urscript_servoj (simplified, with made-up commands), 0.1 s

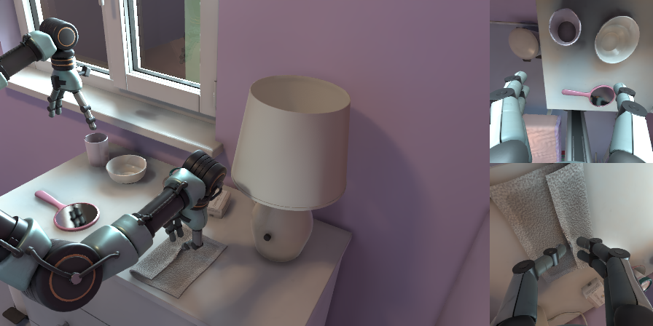R joints 19 29 79 45 -97 -78, 524 -367 57, 7 30 -95, 25 92 31, 15, tips 0 -17 145, 12 16 146, -12 16 146. L joints 54 -16 56 -10 -111 100, 640 92 198, 0 0 -100, 0 -100 0, 126, tips 0 75 145, 12 -74 147, -12 -74 147. Torso joints 780. Camera -65 -816 728, 76 38 -52, 48 -87 6
right: servoj([0.3401, 0.5040, 1.3770, 0.7922, -1.6913, -1.3613])
right: rq_move(224)
right: set_thumb([0.000, -0.017, 0.145])
right: set_index([0.012, 0.016, 0.146])
right: set_middle([-0.012, 0.016, 0.146])
left: servoj([0.9347, -0.2822, 0.9814, -0.1787, -1.9289, 1.7372])
left: rq_move(0)
left: set_thumb([0.000, 0.075, 0.145])
left: set_index([0.012, -0.074, 0.147])
left: set_middle([-0.012, -0.074, 0.147])
set_torso([0.780])

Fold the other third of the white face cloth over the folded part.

right: servoj([0.2626, 0.5395, 1.5109, 0.7589, -1.6309, -0.9211])
right: rq_move(225)
right: set_thumb([0.000, -0.017, 0.146])
right: set_index([0.012, 0.015, 0.146])
right: set_middle([-0.012, 0.015, 0.147])
left: servoj([0.9353, -0.2817, 0.9797, -0.1783, -1.9279, 1.7373])
